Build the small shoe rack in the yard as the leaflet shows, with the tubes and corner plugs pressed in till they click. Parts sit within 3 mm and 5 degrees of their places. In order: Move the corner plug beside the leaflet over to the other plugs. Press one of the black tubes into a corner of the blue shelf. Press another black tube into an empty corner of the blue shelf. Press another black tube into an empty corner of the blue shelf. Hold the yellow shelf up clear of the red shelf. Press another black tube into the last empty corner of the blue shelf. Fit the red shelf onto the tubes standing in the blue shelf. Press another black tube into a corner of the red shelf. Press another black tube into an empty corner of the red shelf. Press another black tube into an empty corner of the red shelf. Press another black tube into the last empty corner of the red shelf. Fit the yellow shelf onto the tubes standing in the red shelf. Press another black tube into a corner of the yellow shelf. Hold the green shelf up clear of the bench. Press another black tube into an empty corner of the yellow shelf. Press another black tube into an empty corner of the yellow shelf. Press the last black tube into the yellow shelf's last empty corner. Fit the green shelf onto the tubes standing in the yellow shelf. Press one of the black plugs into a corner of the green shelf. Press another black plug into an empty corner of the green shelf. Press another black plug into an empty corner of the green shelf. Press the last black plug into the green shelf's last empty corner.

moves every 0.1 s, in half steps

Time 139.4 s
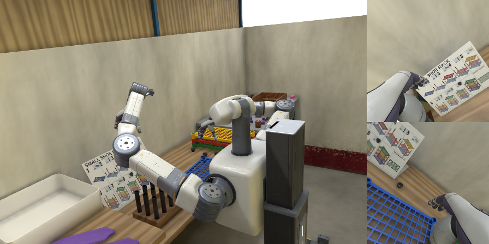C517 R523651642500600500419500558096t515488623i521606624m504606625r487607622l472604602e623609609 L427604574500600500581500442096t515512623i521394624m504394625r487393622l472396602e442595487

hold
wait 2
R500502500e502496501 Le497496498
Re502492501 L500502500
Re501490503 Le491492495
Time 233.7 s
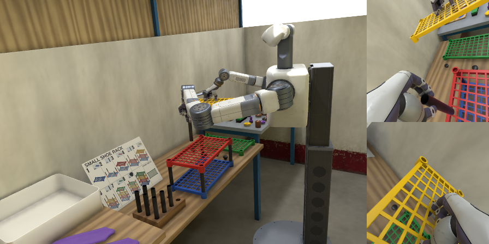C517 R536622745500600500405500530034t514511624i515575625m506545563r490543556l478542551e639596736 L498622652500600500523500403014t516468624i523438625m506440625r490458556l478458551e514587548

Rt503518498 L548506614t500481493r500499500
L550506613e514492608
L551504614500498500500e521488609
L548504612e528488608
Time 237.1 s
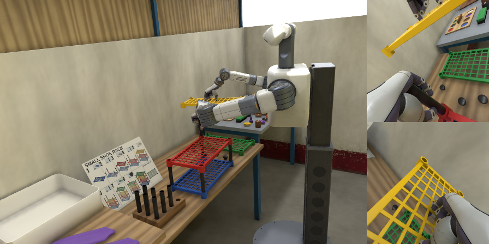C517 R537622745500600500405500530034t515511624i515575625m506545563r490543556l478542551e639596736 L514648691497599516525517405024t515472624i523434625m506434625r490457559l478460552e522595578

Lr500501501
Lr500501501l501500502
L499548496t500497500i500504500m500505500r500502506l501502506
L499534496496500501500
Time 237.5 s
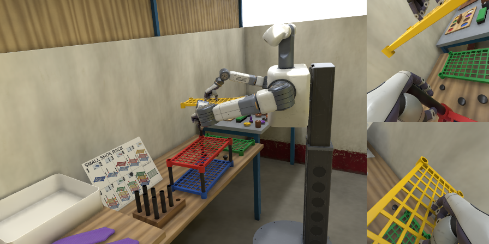C517 R537622745500600500405500530034t515511624i515575625m506545563r490543556l478542551e639596736 L514648691497599516525516405023t515472624i523434625m506435625r490459562l478460556e521595578

L499522499t500497500m500505500
L499508499499500501500t500502500i500504500m500501500
L499500499501500501500t500498500i500501500m500502499
L499498499t501492498i500502499m500504498r500500498l501499498
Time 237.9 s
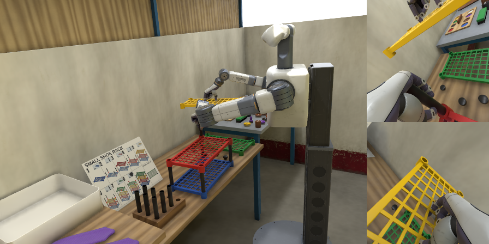C517 R537622745500600499405500530034t515511624i515575625m506545563r490543556l478542551e639596736 L514648691496598517525517405018t515471624i523438625m506438625r490460566l478461559e521596577

L500494500t501486497i499505498m500507497r500500497
L500490500t501487496l501499497
L500488500t501487496i499506498m500507497r500500497
Lr500500497l500500498
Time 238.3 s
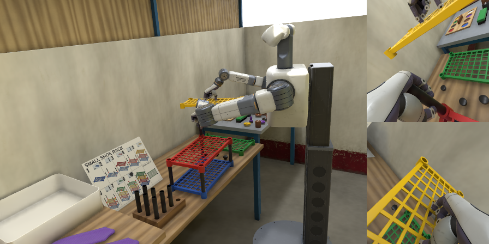C517 R536622745500600499405500530034t515511624i515575625m506545563r490543556l478542551e639596736 L514646691496599517525517405015t515469624i523439625m507439625r490459562l479460556e521595577

L500496500l500500498
Lr500500497l500500498
Ll500499498
Lt501490497i499505499m499505498
L500506500t500497499i500502499m500502499r500500501l500500501
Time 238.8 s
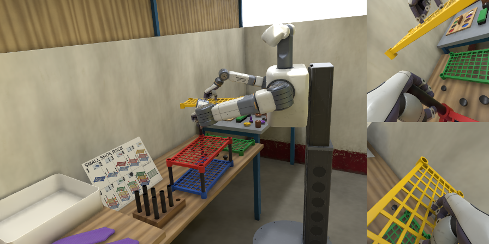C517 R536622745500600499405500530034t515511624i515575625m506545563r490543556l478542551e639596736 L514646691496598517525517405016t515469624i523439625m506439625r490460559l478459553e521595577

L500510500t500501500i500499500m500499500
L500510500t500503500i500497500m501497500
L500500500t500505500i500495500m500495500
L500476500496498498500t500508500i500491500m500490500r500500502l500500502
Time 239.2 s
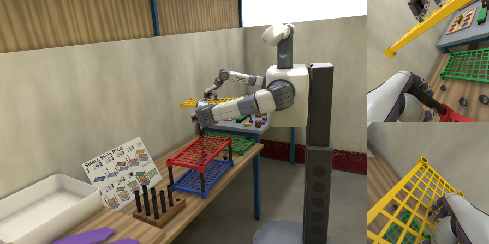C517 R537622745500600499405500530034t515511624i515575625m506545563r490543556l478542551e639596736 L514647691496599517525517405024t515474624i524435625m507435625r490460561l478460555e521596577

L500448500490500498500t500506500i500493500m500492500l501501503
L500414503486500497500t500503500m500495500r500501503l501501504e494436520
L501392501482500495500r500500502e497422525
L499384496482500495500r500500502e498418524
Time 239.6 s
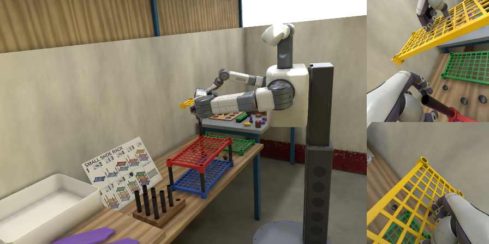C517 R536622745500600499405500530034t515511624i515575625m506545563r490543556l478542551e639596736 L514633691498600509525509404035t515478624i523429625m507428625r490460564l479461559e520585580

L493392484482500495500r500500502l500500501e500428514
Re500502500 L484412454e488444476
L474432423r500500501
L464450396500502500500
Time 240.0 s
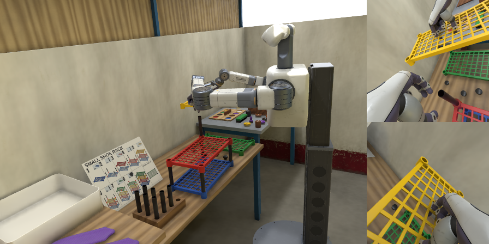C517 R537623746500600499405500530034t515511624i515575625m506545563r490543556l478542551e639596736 L512616683500600500525500403035t515478624i523429625m507428625r490460566l479461560e518574576

L462454390
L462466384499502499500e479488391
L462478384499502499500e484492394
L462494382
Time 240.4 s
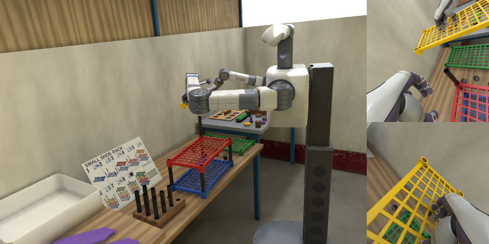C517 R537622745500600499405500530034t515511624i515575625m506545563r490543556l478542551e639597736 L503608658500600501524501403035t515478624i523429625m507428625r490460566l479461560e513572555

L459510382500502500500
L460530383
L462538387499502499500
L465548390499502499500e518528403
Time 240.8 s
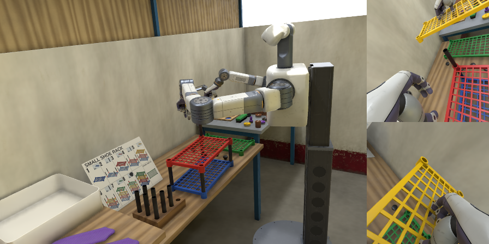C517 R536622745500600499405500530034t515511624i515575625m506545563r490543556l478542551e640596736 L497612638500600501523501403035t515478624i523429625m507428625r490460566l479461560e514577534

L464552393e524526406
L464554393500502500500e528522410
L465554390
L463554392
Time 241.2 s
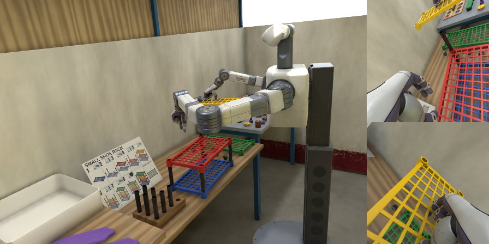C517 R537622745500600499405500530034t515511624i515575625m506545563r490543556l478542551e639596736 L489624615500600501522501402035t515478624i523429625m507428625r490460566l479461560e519581516

L463552392500502500500
L464554393
L466554392
L464554393497502500500
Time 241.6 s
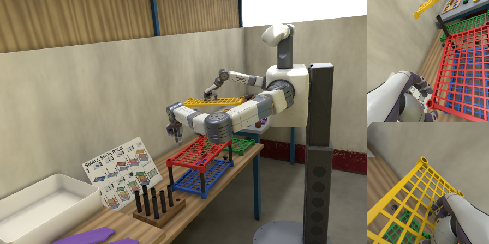C517 R536622745500600499405500530034t515511624i515575625m506545563r490543556l478542551e639596736 L483633597500600501521501402035t515478624i523429625m507428625r490460566l479461560e527586502

Rt499517498i502483497 L463552392e535508453
L463552392500502500500e535506456
L463552392e534506460
L466554392500502500500
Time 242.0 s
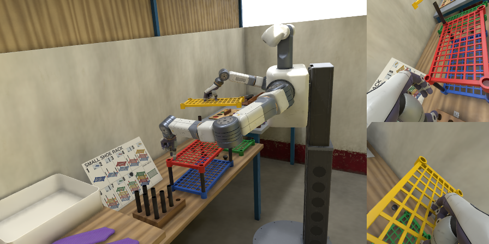C517 R537622745500600499405500530033t514511624i516575625m506545563r490543556l478542551e639596736 L476643576500600501520501402035t515478624i523429625m507428625r490460566l479461560e534588493

L466554394
Rt502517499 L467564399
L470574410
L479586437500502500500
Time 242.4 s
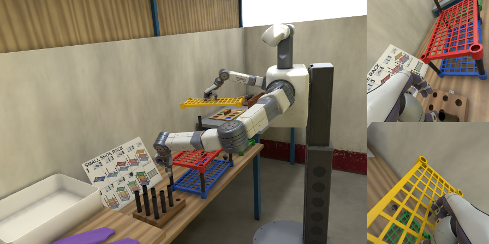C517 R537622745500600499405500530034t514511624i516575625m506545563r490543556l478542551e639597736 L469657554500600501519501402035t515478624i523429625m507428625r490460566l479461560e538591489

L488588464
L496576487e495526515
L499560496e493518515
L499546501
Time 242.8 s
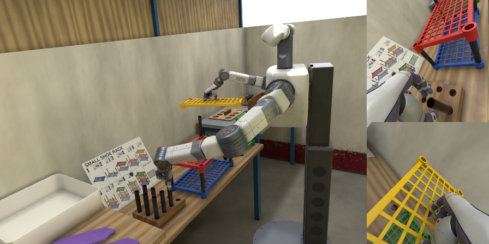C517 R536622745500600500405500530034t514511624i516575625m506545563r490543556l478542551e639596736 L468670551500600501518501402035t515478624i523429625m507428625r490460566l479461560e538597492

L500540500
L500526500
Rt503518498i501485497
hold
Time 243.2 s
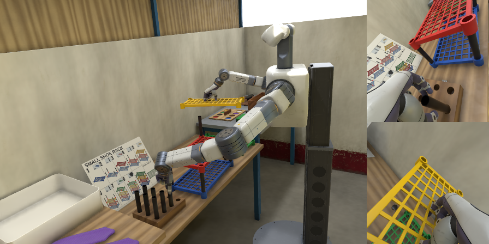C517 R536622745500600499405500530034t515511624i516574624m506545563r490543556l478542551e639596736 L467676551500600501518501402035t515478624i523429625m507428625r490460566l479461560e537599494

hold
L501502499t500496500i500503500m500505500
L500506500
Lt500496500i500503500m500505500
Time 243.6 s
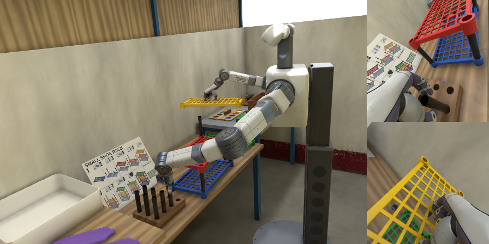C517 R536622745500600499405500530033t516511624i515575624m506545563r490543556l478542551e639596736 L468676551500600501518501402028t515475624i523431625m507432625r490460566l479461560e537599494

Lt500497500i500503500m500505500
Lt500497500i500503500m500505500
Lt500497500i500503500m500505500
Lt500497500i500503500m500505500
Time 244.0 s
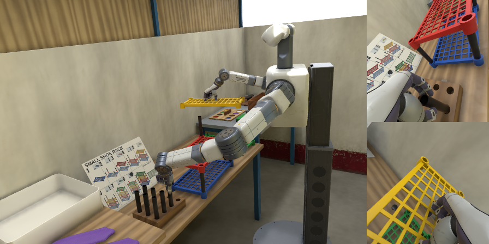C517 R537622745500600499405500530033t516511624i515575624m506545563r490543556l478542551e639596736 L468676552500600501518501402020t515472624i523435625m507438625r490460566l479461560e537600494

L501496499t500497500i500503500m500505500
Rt500517498 L501474499t500501500i500503500m499500500
L500448500i500503500
L503420503i500503500
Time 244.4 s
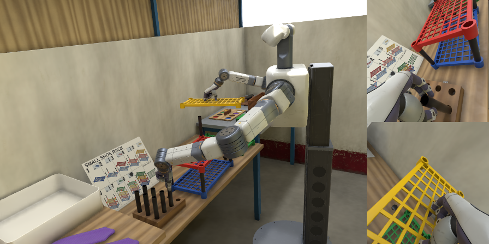C517 R536622745500600499405500530033t516511624i515574624m506545563r490543556l478542551e639596736 L468670552500600501518501402019t515472624i524438625m506439625r490460566l479461560e538598493

L508402512i500504500
L521394525500498500500t500495499i500501500m500502499
L533394543500496500500t501487497i499503499m500506498r500499498l500499498e512456475
L543396553499494499500t501487497r500500497l501500497e510458479
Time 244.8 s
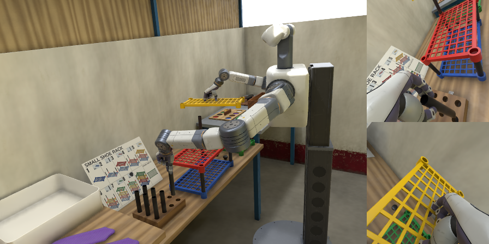C517 R536622745500600499405500530033t516511624i515574624m506545563r490543556l478542551e639596736 L472650557500600500520500402016t515470624i523439625m506440625r490460565l479461559e540590488

L547396558499494499500t501491498i499504498l501500497e507462485
L548398559500494500500t501490498i499506498m500505498r500500497l501500497e503468492
L548400562501494499500t501488496i499507497m500506497r500500497e499470496
L551408565501494499500t501486496m500507497l500500498e493470501
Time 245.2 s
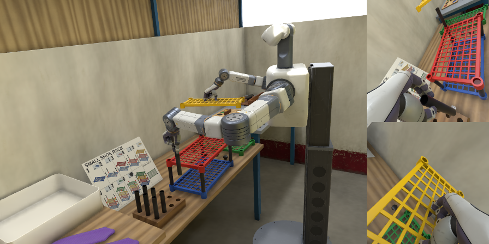C517 R537622745500600500405500530033t516511624i515574624m506545563r490543556l478542551e639596736 L481630569500600500524500403015t515469624i523439625m506441625r490460561l479461555e541583485

L556414571501494499500t501485496i499508498r500500497l500500498e486478511
L563426581500494500500i499507498l500500498e481480515
L569438587500494500500t501484495i499508498m500508497r500499497l500499498
L573456591500494500500t501482494i498510497m500509496l500499498
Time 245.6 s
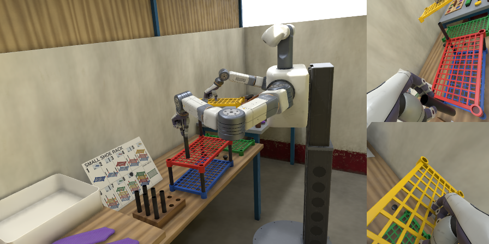C517 R537622745500600500405500530033t516511624i515574624m506545563r490543556l478542551e639597736 L494617585499600500528500404014t515469624i524439625m506441625r490460558l479460553e537579488

L575468597501494499500
L577486598501494499500m499509496r499499499l500499499
L578498600501494499500t501485495i499508497m499507497l500499499
L578510600501494499500
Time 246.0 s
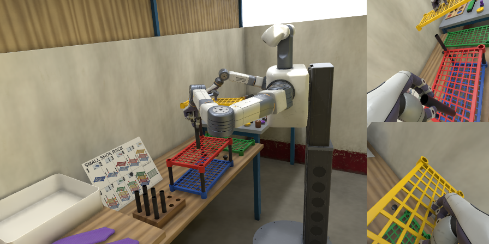C517 R536622745500600500405500530033t516511624i515574624m506545563r490543556l478542551e639597736 L509614604500600500532500405014t515469624i523439625m506441625r490459557l478459551e529578498

L578516600501494499500r500499499e450500584
L578518600500494500500
L578516600500494500500
L578516600500494500500
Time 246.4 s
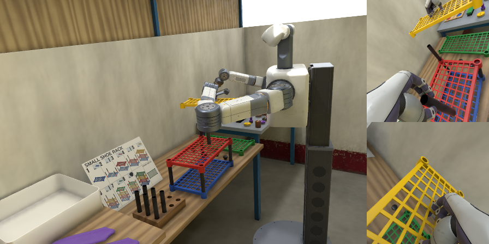C517 R536622745500600500405500530033t516511624i515574624m506545563r490543556l478542551e639596736 L522617620500600500535500406014t515469624i524439625m506441625r490458556l478459551e519579516

L578516600501494499500
L578516600500494500500
L577516598500494500500e482508635
L580518598500494500500e492502640
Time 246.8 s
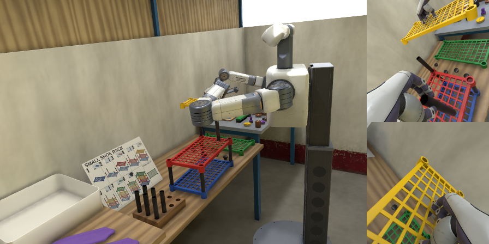C517 R536622745500600500405500530033t516511624i515574624m506545563r490543556l478542551e639596736 L537620640500600500539500408014t515469624i524439625m506441625r490458556l478459551e513581540

L580516598501494499500
L577516598501494501500
L573514594501494501500
L562514577
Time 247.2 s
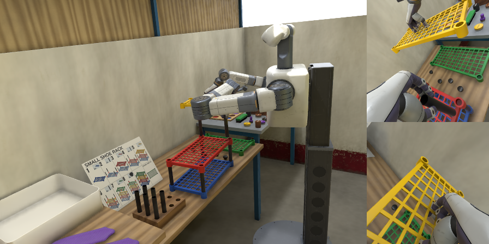C517 R536622745500600500405500530033t516511624i515574624m506545563r490543556l478542551e639596736 L553624661500600500543500410014t515469624i524439625m506441625r490458556l478459551e515583567

Rt499517498i502485498 L543510553500496500500
L523504527
hold
hold
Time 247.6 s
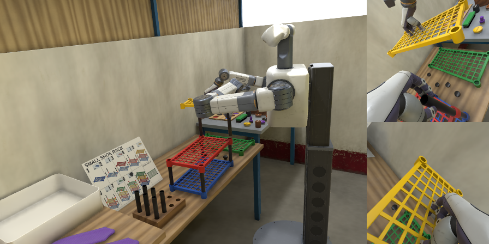C517 R536622745500600499405500530033t514512624i516575625m506545563r490543556l478542551e639596736 L557625666500600500544500410014t515469624i524439625m506441625r490458556l478459551e518584577

hold
Rt502517499
L500508500503500500500
L500518497504500499500
